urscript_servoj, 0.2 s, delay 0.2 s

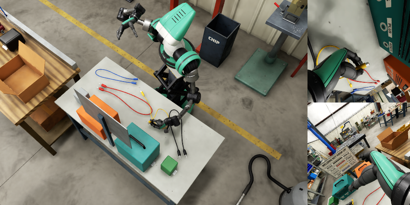R joints 111 47 -41 121 -105 88 -57, 379 -55 616, 39 85 -36, 91 -41 3, 96, tips 15 -12 123, 21 106 124, 4 106 125, -13 107 122, -28 104 102. L joints 2 23 32 105 68 -96 104, 449 348 84, 51 -85 -12, -9 -19 98, 12, tips 15 -34 124, 23 -61 125, 6 -61 125, -10 -43 56, -22 -42 51. Torso joints 289. Base. Camera 877 1105 1936, -25 -42 -87, -85 53 -1
servoj([1.9455, 0.8206, -0.7156, 2.1192, -1.8269, 1.5280, -0.9887]) # right
rq_move(0) # right
set_thumb([0.015, -0.012, 0.123]) # right
set_index([0.021, 0.106, 0.124]) # right
set_middle([0.004, 0.106, 0.125]) # right
set_ring([-0.013, 0.107, 0.122]) # right
set_little([-0.028, 0.104, 0.102]) # right
servoj([0.0434, 0.4060, 0.5596, 1.8299, 1.1871, -1.6753, 1.8171]) # left
rq_move(223) # left
set_thumb([0.015, -0.034, 0.124]) # left
set_index([0.023, -0.061, 0.125]) # left
set_middle([0.006, -0.061, 0.125]) # left
set_ring([-0.010, -0.043, 0.056]) # left
set_little([-0.022, -0.042, 0.051]) # left
set_torso([0.289])
set_base([0.000, 0.000, 0.0000])

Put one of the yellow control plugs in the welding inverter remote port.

servoj([1.9457, 0.8211, -0.7148, 2.1198, -1.8259, 1.5281, -0.9886]) # right
servoj([0.1693, 0.4144, 0.4880, 1.6434, 1.1216, -1.6211, 1.9301]) # left
rq_move(255) # left
set_thumb([0.017, -0.061, 0.113]) # left
set_index([0.021, -0.048, 0.120]) # left
set_middle([0.005, -0.047, 0.118]) # left
set_ring([-0.011, -0.043, 0.056]) # left
set_base([0.000, 0.000, -0.0001])
